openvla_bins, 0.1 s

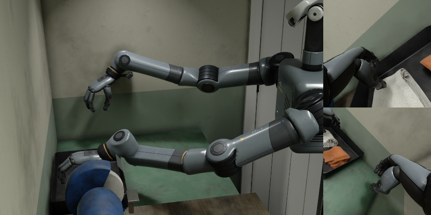R -255 0 1856, -7 94 34, -91 8 -40, 35, tips 17 21 124, 26 73 125, 6 73 125, -15 73 121. L -300 241 1541, -42 86 28, 90 34 28, 55, tips 17 -6 124, 26 -78 125, 6 -78 125, -15 -78 121. Base. Camera 1732, -2 -93 -38

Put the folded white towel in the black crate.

128 128 128 128 128 128 95 128 128 128 128 128 128 128 128 128 128 128 128 135 116 125 128 129 127 122 129 127 128 128 128 128 128 128 128 128 128 128 128 128 128
